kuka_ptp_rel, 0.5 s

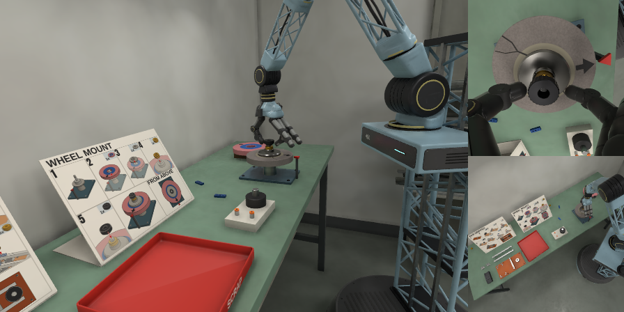R joints -6 28 -42 126 31 38 163, 502 -254 151, 0 0 -100, -74 67 0, 56, tips 0 -41 163, 30 125 157, 0 39 166, -30 125 157. Torso joints 555. Camera 636 943 439, 2 -96 -27, -100 0 -6

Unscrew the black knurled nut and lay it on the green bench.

PTP_REL {A1 -2.26, A2 0.98, A3 -2.95, A4 0.09, A5 2.50, A6 0.89, A7 -4.58}
GRIP(31.1)
SET_thumb({thumb_x 0.0, thumb_y 7.9, thumb_z -2.6})
SET_middle({middle_x 0.0, middle_y -10.5, middle_z -4.9})
